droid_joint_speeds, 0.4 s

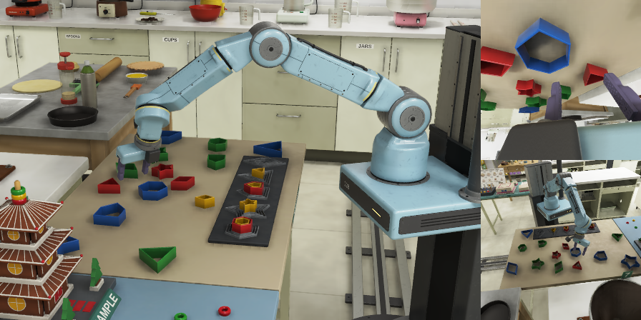R joints 7 58 -2 69 -39 55 -116, 723 -158 870, 12 -35 -93, 94 34 -1, 60. Torso joints 512. Base. Camera 919 1495 1527, -25 -90 -36, -96 27 0

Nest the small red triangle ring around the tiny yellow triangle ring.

[0.05, 0.51, -0.09, -1.07, -0.09, 0.57, -0.34, 0.17, 0.000, 0.000, 0.000, 0.000]
